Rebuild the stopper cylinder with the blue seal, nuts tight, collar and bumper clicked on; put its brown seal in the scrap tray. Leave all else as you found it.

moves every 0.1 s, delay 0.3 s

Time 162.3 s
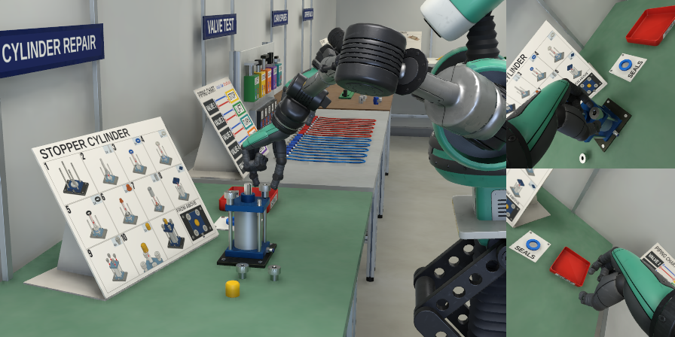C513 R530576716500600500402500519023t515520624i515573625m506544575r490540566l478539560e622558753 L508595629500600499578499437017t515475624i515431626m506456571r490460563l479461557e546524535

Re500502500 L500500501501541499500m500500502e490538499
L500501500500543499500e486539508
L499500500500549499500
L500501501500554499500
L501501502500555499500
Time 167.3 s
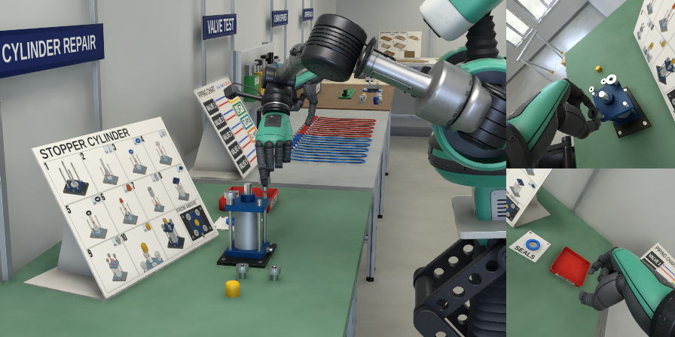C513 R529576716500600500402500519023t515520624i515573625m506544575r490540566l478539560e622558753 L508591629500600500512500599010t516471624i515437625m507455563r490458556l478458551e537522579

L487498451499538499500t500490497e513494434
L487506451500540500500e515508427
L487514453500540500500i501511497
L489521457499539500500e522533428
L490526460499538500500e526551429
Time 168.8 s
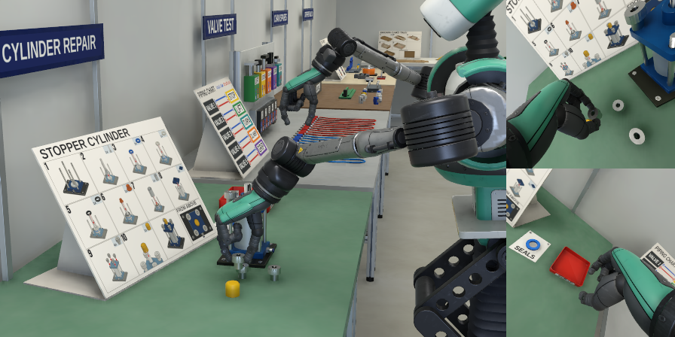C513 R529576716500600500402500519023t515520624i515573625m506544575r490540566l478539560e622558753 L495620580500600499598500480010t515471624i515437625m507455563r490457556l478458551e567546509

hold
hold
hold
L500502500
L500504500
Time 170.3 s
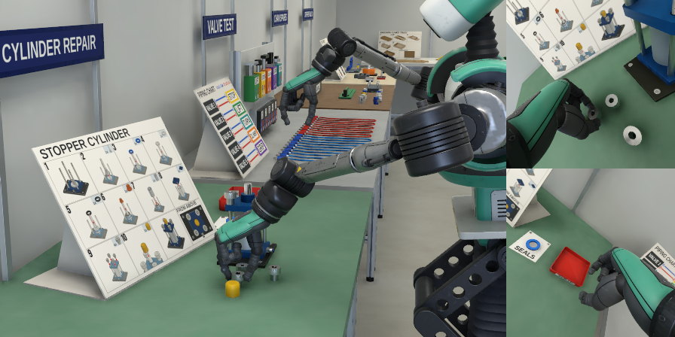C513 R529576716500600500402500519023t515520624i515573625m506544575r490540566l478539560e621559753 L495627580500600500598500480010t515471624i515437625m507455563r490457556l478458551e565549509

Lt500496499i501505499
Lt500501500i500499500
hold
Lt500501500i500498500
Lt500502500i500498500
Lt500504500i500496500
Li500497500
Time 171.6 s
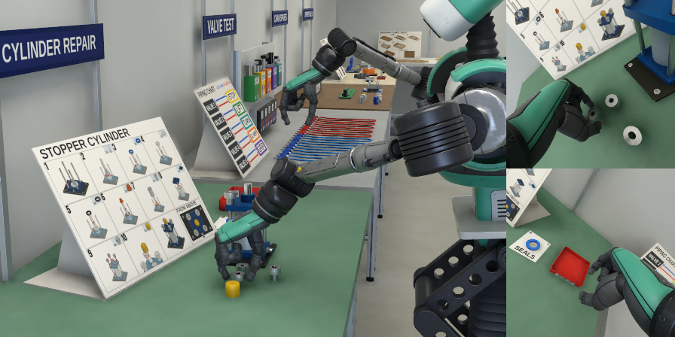C513 R529576716500600500402500519023t515520624i515573625m506544575r490540566l478539560e621559753 L495627580500600500598500480018t515477624i515431625m507456565r490459558l478459551e565549509

L501470500m499500502r500501503l501501503
L500456500500509500500m500501503r500500502
L500450502499521500500m500500502r500500502
L499454507499534500500m500500501l500499501
L499463514500543500500m500500501
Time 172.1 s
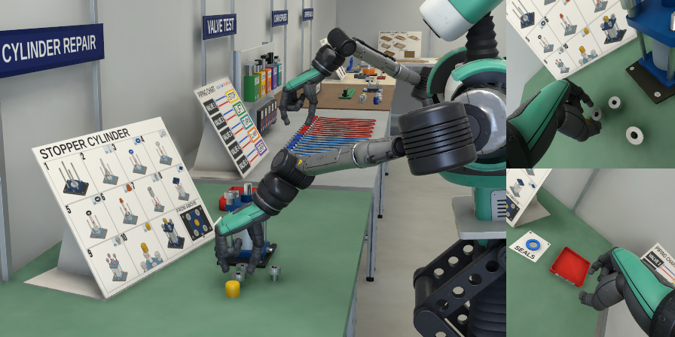C513 R529576716500600500402500519023t515520624i515573625m506544575r490540566l478539560e621559753 L495621580500600500598500480019t515477624i515430625m506456572r490460564l479462558e567548508

L497470520500548499500
L496474523500549499500e475486517
L496476526501551500500e468484524
L497476529501554500500e461486532
L497479530500555499500e455490541
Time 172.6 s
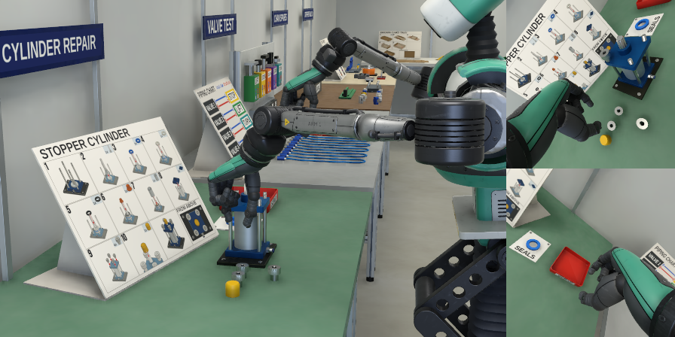C513 R530576715500600500402500519023t515520624i515573625m506544575r490540566l478539560e622559753 L495599585500600499567499426019t515477624i515430625m506457574r490460566l479461559e569545508

L496484531500555499500e454493551
L496489532500556499500e456496560
L497496532500556500500e459502567
L497498532500555500500e466502574
L497502532499555500500e475502580
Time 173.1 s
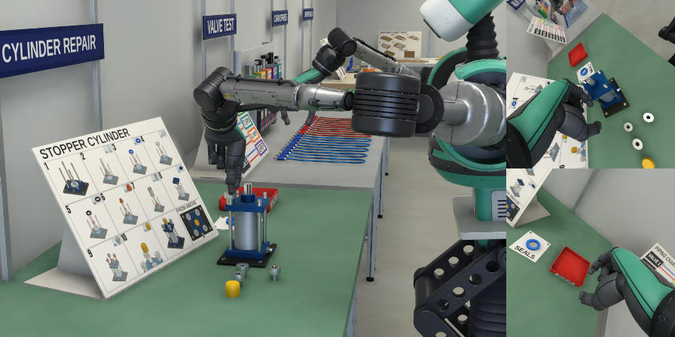C513 R529575716500600500402500519023t515520624i515573625m506544575r490540566l478539560e621559753 L493588600499600499476499403018t515477624i515430625m506457574r490460566l479461559e548539526

L498505528499552500500e484505577
L499517518499545500500e493510560
L499523508499533500500e498510539
L499524502499517500500
L500518499499505501500
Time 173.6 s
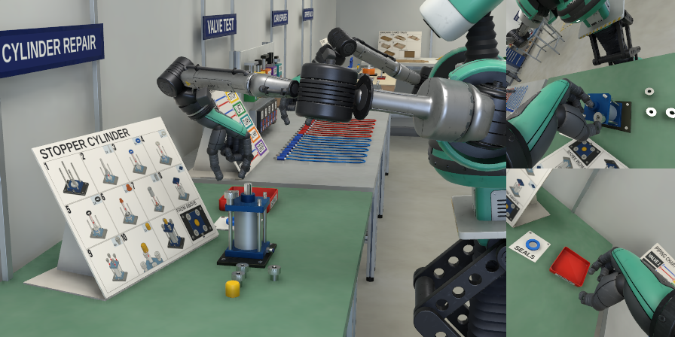C513 R529576716500600500402500519023t515520624i515573625m506544575r490540566l478539560e621559753 L491587616500600501405500469018t515477624i515430625m506457574r490460566l479461559e532540564

L500510499
hold
hold
Li500501500
Lt500494500i500507500
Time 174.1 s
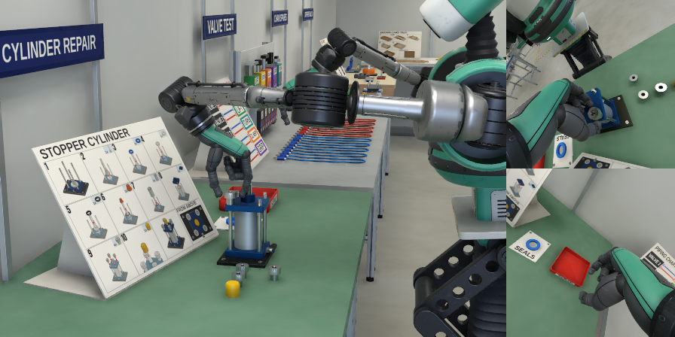C513 R529576715500600500402500519023t515520624i515573625m506544575r490540566l478539560e621559753 L490597618500600500400500499018t515477624i515430625m506457574r490460566l479461559e531544574

Lt500495500i500506500
Lt500495500i500506499m500500499r500500499
Lt500499501i500501500m499500500r500500501
Lt500501500i500501500
Lt501494498i501508498m500500499r500500499l500500499
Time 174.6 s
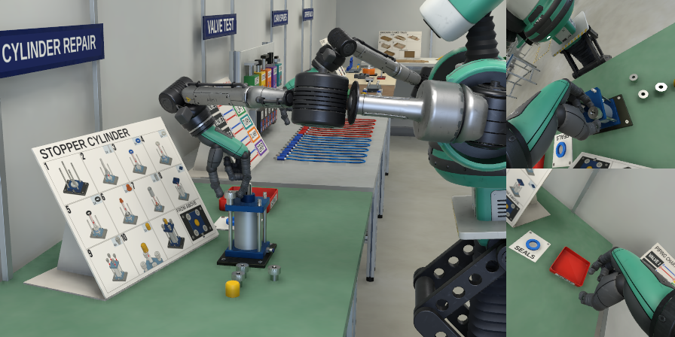C513 R529576716500600500402500519023t515520624i515573625m506544575r490540566l478539560e621559753 L490597618500600500400500499014t515474624i515433626m506457574r490460566l479461559e531544574

Lt501487496i502514496m501500497r500500497l501500497
Lt501484495i502517494
L500499499500499500500m500500497r500500497l501499497
L500499499500498500500i502517495m500500497r500500497l501500497
L500499500500494500500i503516495m500500497r500500497l500500498
L500499500500488500500m500500497r500500497l500500498
L500500499500471500500m500500497r500500497l500500498
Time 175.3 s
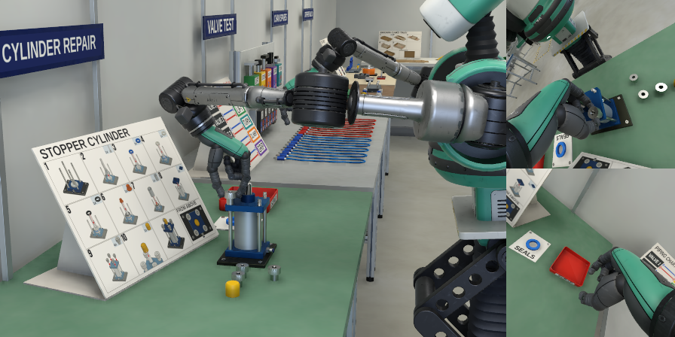C513 R529576716500600500402500519023t515520624i515573625m506544575r490540566l478539560e621559753 L490597618500600500400500499009t515470624i515437625m507457571r490460564l479461557e531544574

L500500499500453500500e504497453
L500499498501442500500t503485496m500500497r500499498l500499498
L500499498501439500500e515493436
L500499498501439500500
L500499498501440501500m500499498r500499499l500499499e524489446
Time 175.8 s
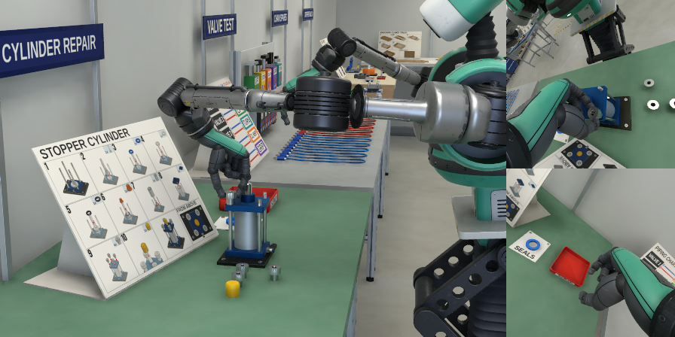C513 R529576716500600500402500519023t515520624i515573625m506544575r490540566l478539560e621559753 L490597618500600499409499458009t514471623i516437625m507456566r490460559l479461553e532544563

L500499498501443501500
Re500499500 L501499498501446501500e523479468
L501499499502451501500t505485496r499499499l500499500e520471481
L501499499502458501500
L501499499501462500500
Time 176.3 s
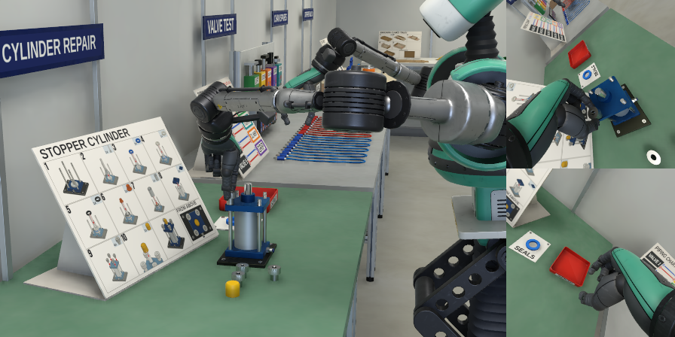C513 R529576716500600500402500519023t515520624i515573625m506544575r490540566l478539560e622559753 L490597618500600498496498400009t514470624i516437625m507456563r490459557l478459551e542539534

L501499499500463500500
L501499500499462501500e500489506
L501499500499461501500e494506504
L501499500500460501500e488516508
L501500501500452500500
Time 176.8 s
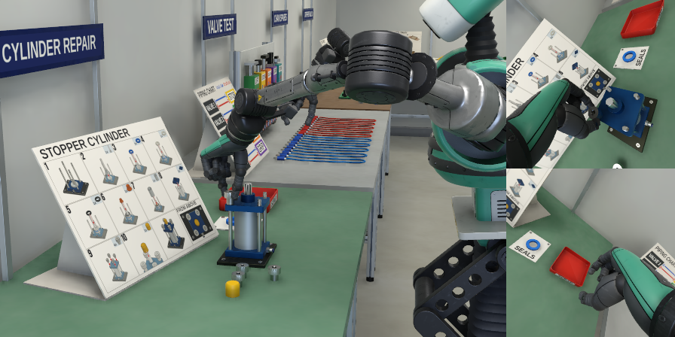C513 R529576716500600500402500519023t515520624i515573625m506544575r490540566l478539560e621559753 L490597618501600501568500427009t515470624i516437625m507455563r490458556l478458551e549525531

L500499501500444500500
L500499502499440501500
L501500502499439501500
L501500502499439500500e484497557
L500500502499440500500e488499557
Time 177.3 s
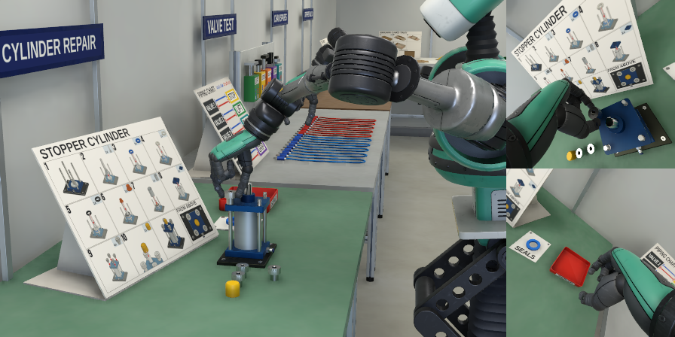C513 R529575715500600500402500519023t515520624i515573625m506544575r490540566l478539560e622558753 L490597617501600501600499502010t515471624i516437625m507455563r490458556l478458551e543527539

L500499502499440500500
L501500502499443500500e495506545
L500500502499464499500
L500499502499487500500
hold
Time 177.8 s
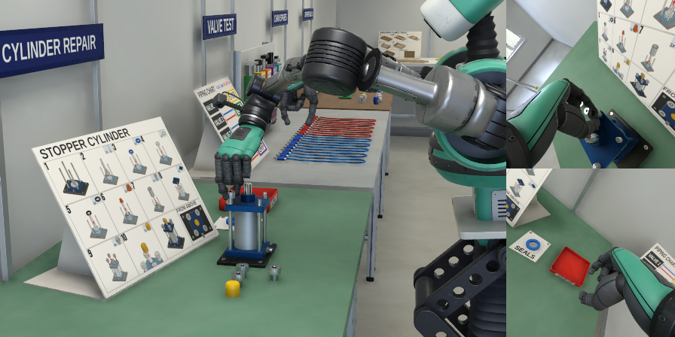C513 R530576716500600500402500519023t515520624i515573625m506544575r490540566l478539560e622558753 L491597617499600501542499591009t514471624i516437625m507455563r490458556l478458551e535528565

hold
L499499501500506499500t503489497i501512496r500499499e501496500
L499499501500516499500t501496499i500504499r500499500
L499497500500534500500t499501500i500499500r500501500
L498495500500551501500t499502500r500501500e509482466
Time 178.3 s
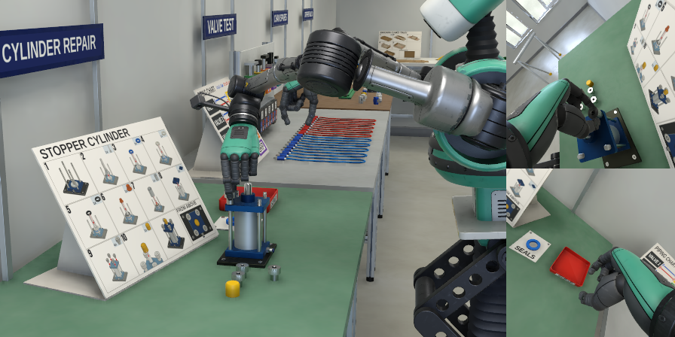C513 R529575715500600500402500519023t515520624i515573625m506544575r490540566l478539560e622559753 L491597618499600500511500599009t515470624i516436625m507455563r490458556l478458551e534528573

L498494499499559501500t500502500i501499500
L500496498499560500500t500502500i501499500
L500498498500560500500t500502500i500498500e515501446
L500499499500560500500
L500500499500559500500i500499500e518512451
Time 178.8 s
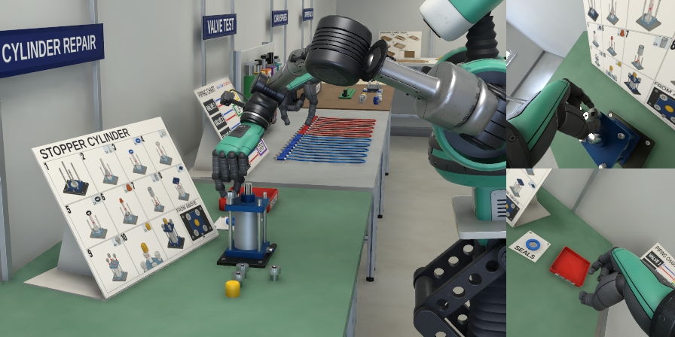C513 R529576716500600500402500519023t515520624i515573625m506544575r490540566l478539560e622558753 L490596618500600500572500569013t515473624i516434625m507455563r490458556l478458551e538522560

L500500499500556500500i500499500m500501505r500501502l501502502
L500500499500550500500t500501500m500502507r500501506l500501503
L499500499501544500500i499499500m500502508r500501505l500501504
L499500500501541500500m500500506l500501503e504513488
L499500500501540500500m500500502r500500502l501502504
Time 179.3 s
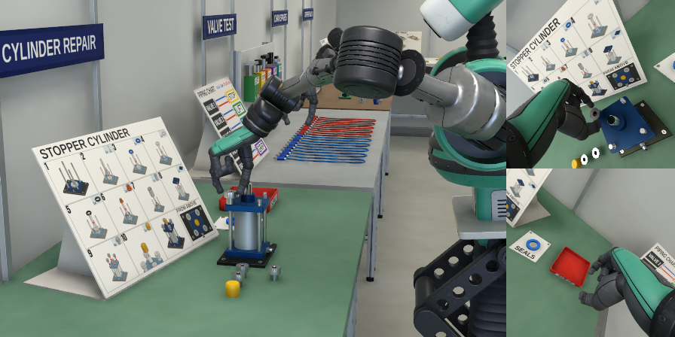C513 R529576716500600500402500519023t515520624i515573625m506544575r490540566l478539560e622558753 L490595618500600499595499469015t515474624i516432626m507456564r490459557l478458551e546526534

L499500500500540499500m500500502r500500502
L500501500500541499500m499499502r500500502l501501503
L500501500500545499500r500500502
L500500501500549499500r500500502
L501500501500554499500r500500502
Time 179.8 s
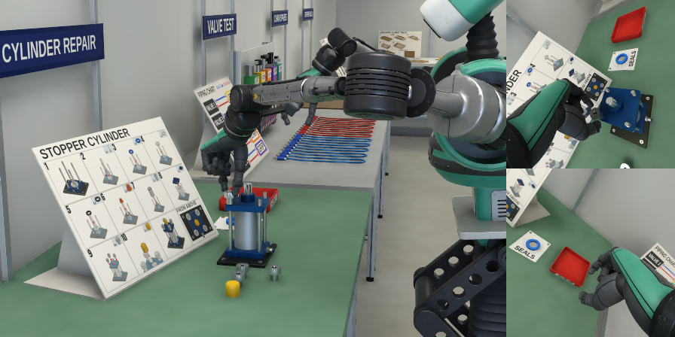C513 R529576716500600500402500519023t515520624i515573625m506544575r490540566l478539560e622558753 L490595618499600499546499411016t515475624i515431626m507457572r490460563l479461557e548534528

L501500501500558499500e476511546
L501501501500560499500
L501502502500561499500e480504564
L501505502499561499500
L501504501498561500500
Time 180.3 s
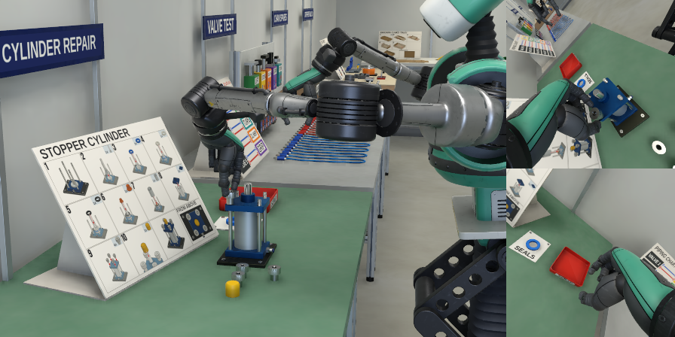C513 R529576716500600500402500519023t515520624i515573625m506544575r490540566l478539560e622558753 L490595618499600500456499410016t515475624i515431626m506457574r490460566l479461559e537544542

L502504501498547500500
L501501501498523500500
L501500499
hold
L500500499499500500500
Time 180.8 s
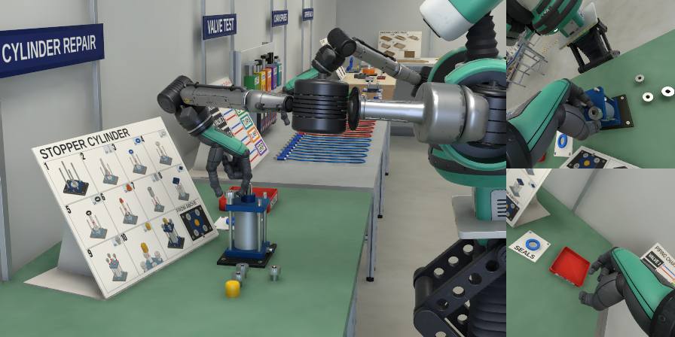C513 R529576716500600500402500519023t515520624i515573625m506544575r490540566l478539560e622558753 L490597618500600502401500488016t515475624i515431626m506456574r490460566l479461559e531546572

hold
hold
L500500500500499500500t500496500i500505500
L500500499500497500500e500496498
L500499499500493500500t500496500i500506500
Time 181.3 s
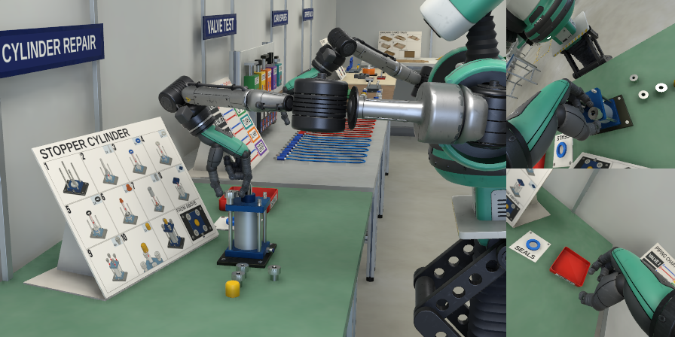C513 R529576716500600500402500519023t515520624i515573625m506544575r490540566l478539560e622558753 L490597618500600500400500499016t515475624i515431626m506456574r490460566l479461559e531546574

L500499500500486500500t500499500i500506500
L500500500500467500500t501496499i500505498r500500499
L500500498500450500500t501493498i501508497m500500497r500500497l500499498e504500449
L499499497501441500500t502490498i501508497l501500497
L500498497501439500500t503489497i502509497r500500497l501500497e517494435
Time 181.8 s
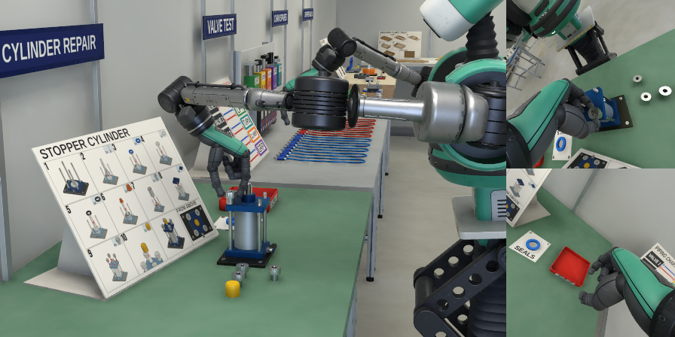C513 R529576716500600500402500519023t515520624i515573625m506544575r490540566l478539560e622558753 L490597619500600500401500488011t514472624i515436626m506456574r490460566l479461559e531546571

L500498498501439500500t503488497i502512497m500500497r500500497l501499497
L501499498501440501500t503487497i502514496m500500497r500500497l500500498
L501499498501444501500t504486496i502516495m500500497r500500497l500500498e525487456
L501498499502449501500i502517494m500500497r500499497l500500498e521478470
L501498499502453501500m500500497l500499498
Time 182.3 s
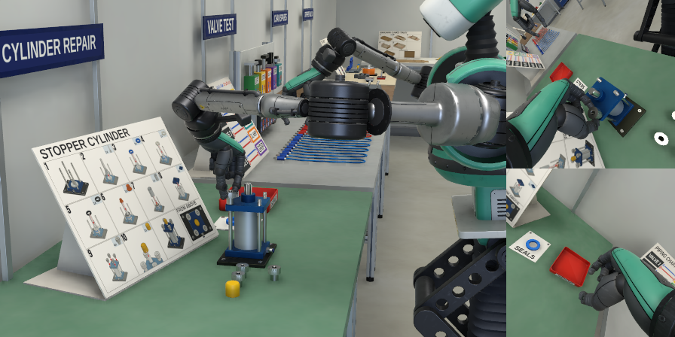C513 R529576716500600500402500519023t515520624i515573625m506544575r490540566l478539560e622558753 L490597618500600498449499414009t513470624i516436625m506456571r490460563l479461556e537544542

L501498499501457501500t504486496m500500497r500499498l500499498
L501499499500460500500
L502499500500460500500i503516495m500500497r500499498l500499499e503486502
L502499500500459501500e497501504
L501499500500458501500e491511508
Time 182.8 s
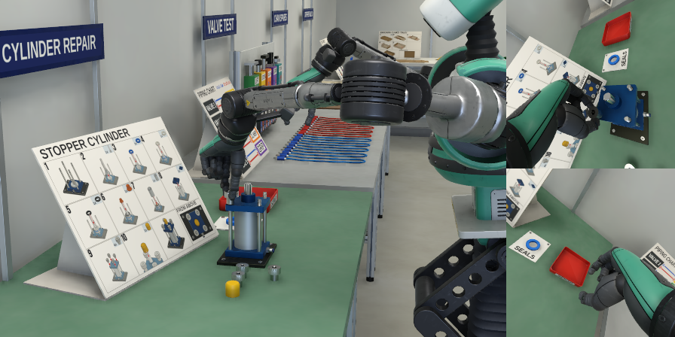C513 R529576716500600500402500519023t515520624i515573625m506544575r490540566l478539560e622558753 L490597618500600500548500412009t514470624i515436625m506456566r490459558l479460552e547534528

L501499501500452501500m500499499r499499499l500499499
L501499501500445501500
L501499502499441501500
L500499503499439500500e478492555
L500499502499439500500e482492557
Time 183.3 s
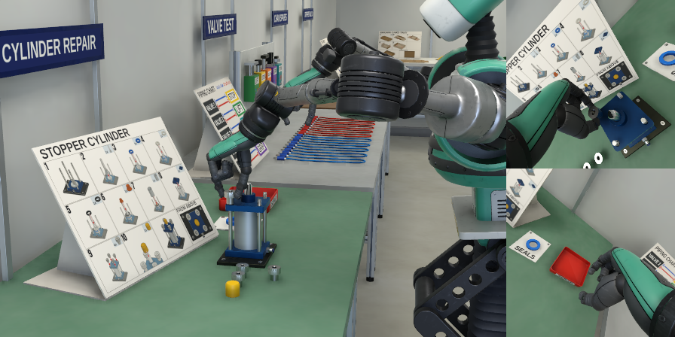C513 R529576715500600500402500519023t515520624i515573625m506544575r490540566l478539560e622559753 L490597617501600500596499472009t514470624i516436625m506456563r490458556l478459551e545534532

L500499502499439501500e486497556
L501499502499439500500e491497554
L501500502499440500500t506485496r500499500e497491555
L500499502499455500500e501491540
L500499502499479500500
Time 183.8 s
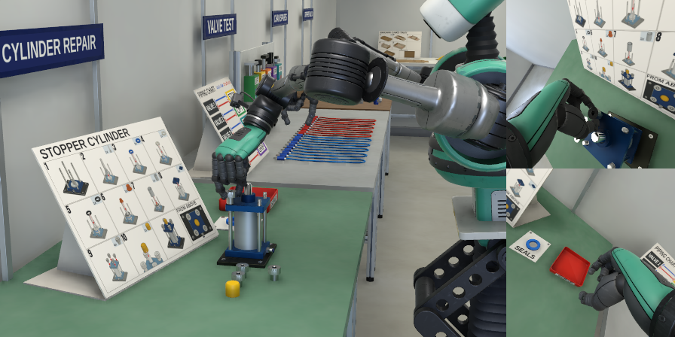C513 R529575716500600500402500519023t515520624i515573625m506544575r490540566l478539560e621559753 L491597617500600501568499573010t513471624i516437625m506455562r490458556l478458551e535530557

hold
L499499501
L499499501500500500500t504486496i502515495
L499499501500504500500t502493498i501507498
L499498501500510500500t500501500i500499500
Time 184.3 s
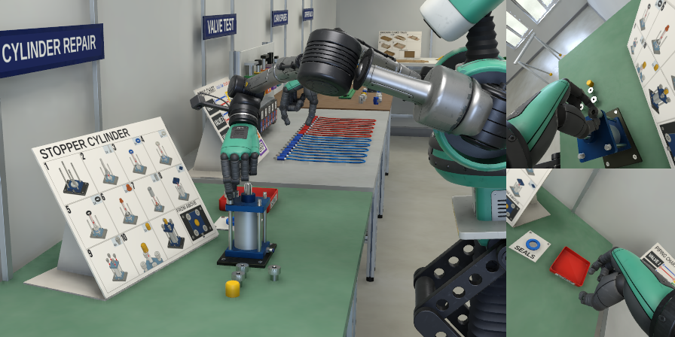C513 R529576716500600500402500519023t515520624i515573625m506544575r490540566l478539560e622559753 L491597618500600500511500599009t515470624i516436625m506455562r490457556l478458550e534528573

L498497500500526500500
L498495499500545500500t500502500i500499500e507484471
L499495499500556500500t500502500i500499500e510484460
L500495499500560500500t500503500i500498500e513488452
L500497499500561501500e515497446
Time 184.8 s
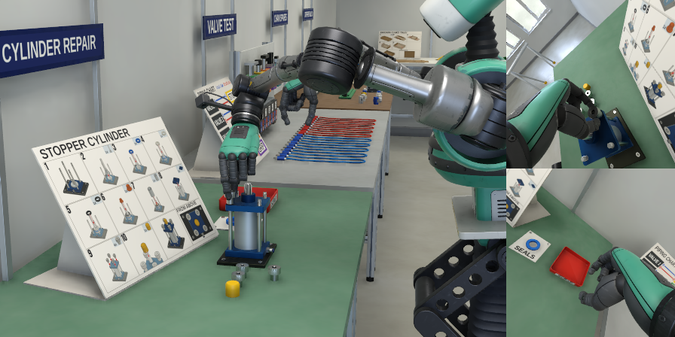C513 R529576716500600500402500519023t515520624i515573625m506544575r490540566l478539560e622559753 L491597618500600500530500596012t515471624i516434626m506455562r490457556l478458550e535527569

L500498499500561501500t500501500
L500500499500559500500t500501500i500499500m500501505r500502503l500502504e518511448
L499499499500557500500m500501506r500501503l500501503
L499499499500553500500m500499507r500502506l501502506
L500500499501546500500r500501504l501501503e510514477
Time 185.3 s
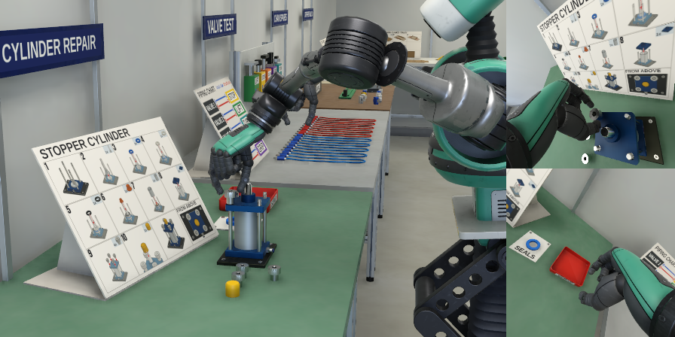C513 R530576716500600500402500519023t515520624i515573625m506544575r490540566l478539560e622559753 L490595618500600500598500518016t515475624i516432626m506455562r490457556l478458550e542523544

L500500500501542500500m500499504l500500502
L499499500501540500500r500500502l500500502
L499500500501540500500r500500502
L499500500501540499500m500500501r500500502
L499500500500542499500m500501501r500500502l501500502
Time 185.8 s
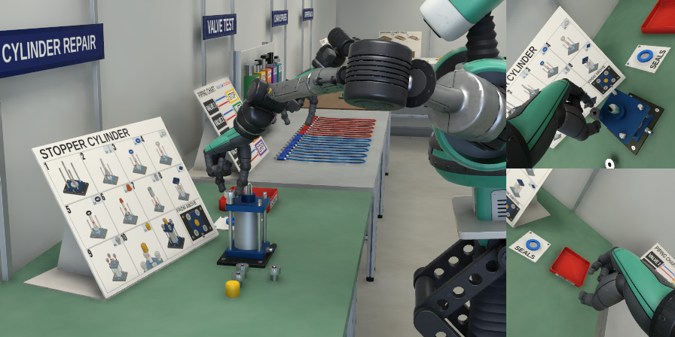C513 R529575716500600500402500519023t515520624i515573625m506544575r490540566l478539560e622558753 L491595618500600499574499432017t515475624i516431626m506455570r490459562l478460556e548530529

L500500500500547499500i499500499
L500501501500552499500m500501501r500500502
L500501502500557499500i499500500m500501501e476512543
L501501502500560500500
L501501501500561500500m500500501
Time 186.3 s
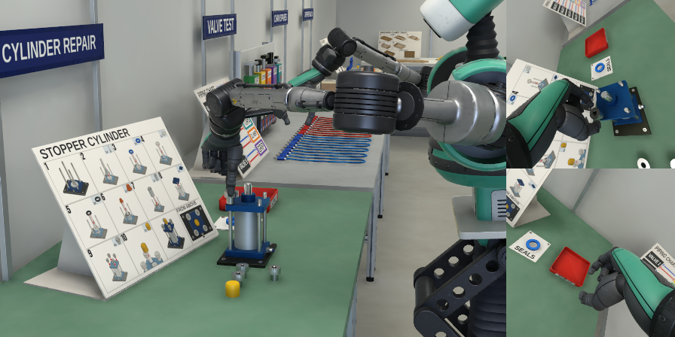C513 R529576716500600500402500519023t515520624i515573625m506544575r490540566l478539560e622558753 L490595618500600499504499400017t515475624i516431626m506456573r490459565l479461559e543541532

L501503501499560499500e484503565
L501504501498560500500
L501503501498555500500
L501502501498534500500
L501500500498512500500
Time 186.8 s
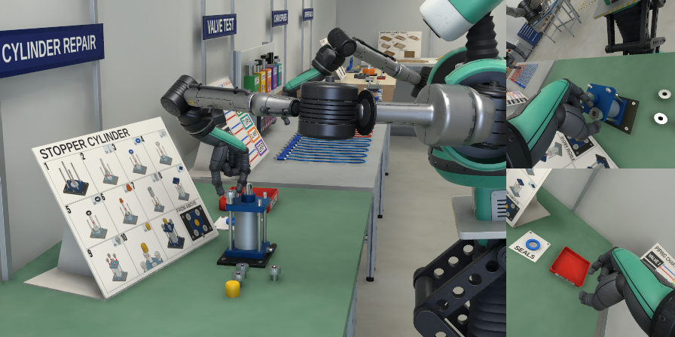C513 R529576716500600500402500519023t515520624i515573625m506544575r490540566l478539560e621559753 L490596618500600501414500449016t515475624i515432625m506457574r490459566l479461559e532546559

hold
hold
hold
Li500501500
L500500500500499500500t500496500i500506500
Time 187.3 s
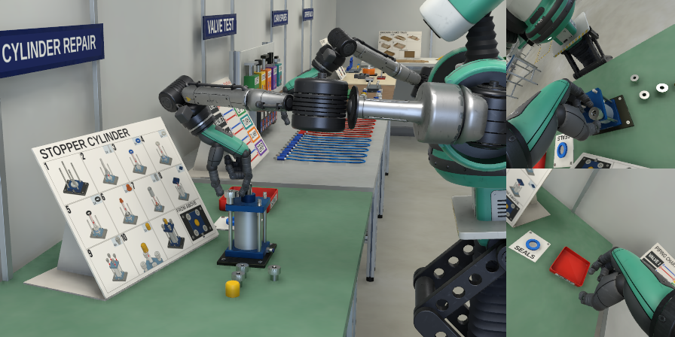C513 R529576716500600500402500519023t515520624i515573625m506544575r490540566l478539560e621559753 L491596619500600500400500499016t515475624i515431626m506456574r490459566l479461559e531546574

L500500499500497500500
L500500499500493500500i500506500
L500499500500486500500t500501500i500502499e501498488
L500500499500468500500t501495499i501507498m500500499r500500499l500500499
L499500498500450501500t502489497i502512496m500500497r500500497l500500497e505498448
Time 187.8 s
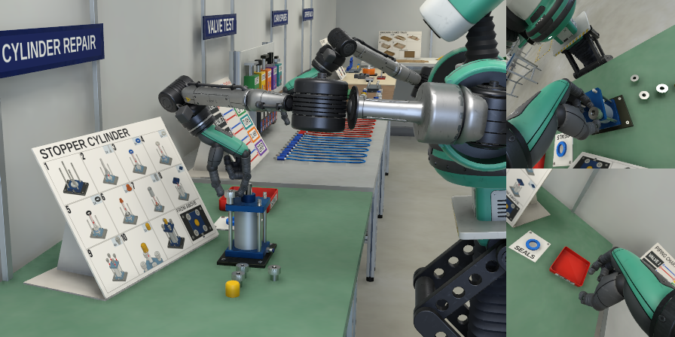C513 R529576716500600500402500519023t515520624i515573625m506544575r490540566l478539560e622559753 L490597618500600500400500497012t515473624i515435626m506456574r490459566l479461559e531546573

L499499498501441500500t503483495i503517495
L500499497501439500500m500500497r500500497e517496435
L500499497501439500500m500500497r500500497l501499498
L501499498501440500500i502517494m500500497l501499498e525490446
L501499498501444501500t505485496m500500497r500500497l501499498
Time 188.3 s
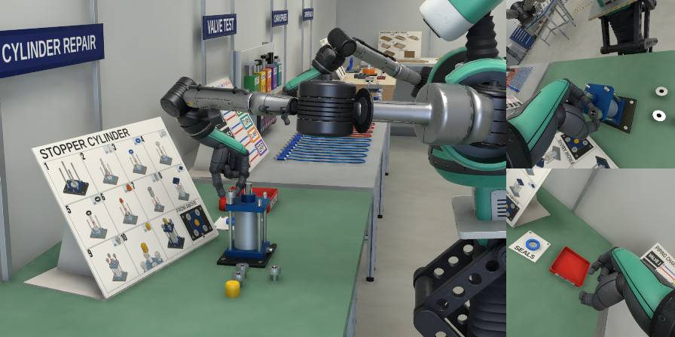C513 R529576716500600500402500519023t515520624i515573625m506544575r490540566l478539560e622558753 L490597618499600499423499436009t514471624i515437625m506456572r490459564l479460557e533546555

L501499498501448501500m500500497l500500498e522479469
L501499498502453501500m500500497r500499497l500500498
L502499499501458501500e514476489
L502499499501460500500m500500497r500499497l500499498
L502499500500460500500e503488501
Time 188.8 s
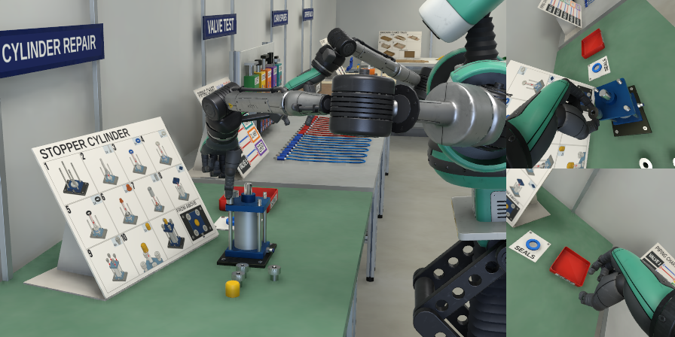C513 R529576716500600500402500519023t515520624i515573625m506544575r490540566l478539560e621559753 L490597618500600499518499402009t514470624i515437625m507456567r490459560l479459554e544539531

L502499500500459500500e497502503
L502499500500457501500m500499499r500499499l500499499e490512509
L502499501499452501500
L501499502499445500500
L501499502500441501500
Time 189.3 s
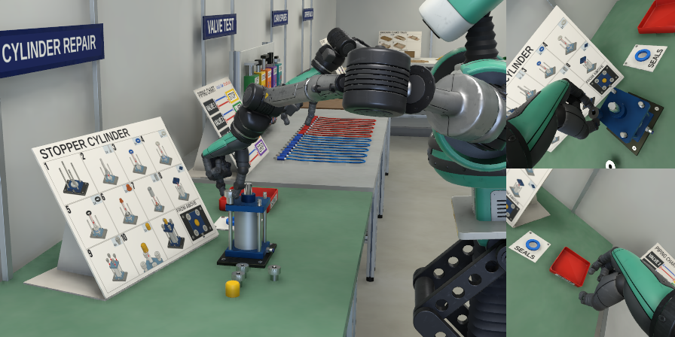C513 R529576716500600500402500519023t515520624i515573625m506544575r490540566l478539560e621559753 L490597617501600500576499435009t515470624i515437625m507456564r490458557l478459552e548532528

L501500503499440501500e479492551
L501499503499439500500e482491557
L500499503499439500500
L501500503499439500500e491496556
L501500503499440500500e498488555
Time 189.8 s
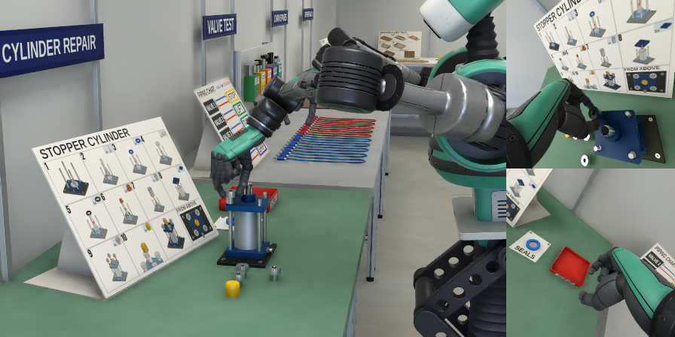C513 R530575715500600500402500519023t515520624i515573625m506544575r490540566l478539560e621559753 L490597617500600501593499537009t514471624i515438625m507455563r490457556l478458551e538532546

L500499503499455500500e501491540
L499499502499479500500
hold
L499500501
Lt504486496i502516495
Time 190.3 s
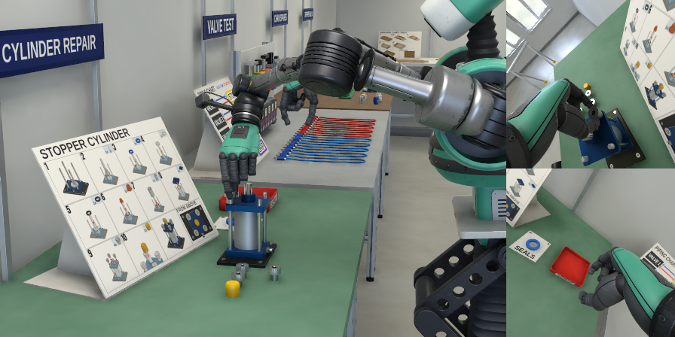C513 R530576716500600500402500519023t515520624i515573625m506544575r490540566l478539560e622558753 L491597618500600500516500599009t514470624i515437625m507455563r490457556l478458551e534528571

L499499501500504500500t502493498i501508498
L499499501500510500500t499500500i500499500
L498497501500525500500t500501500
L498495500500545500500t500502500i500499500e507484472
L499495499500557500500t500503500i500500499e510484459
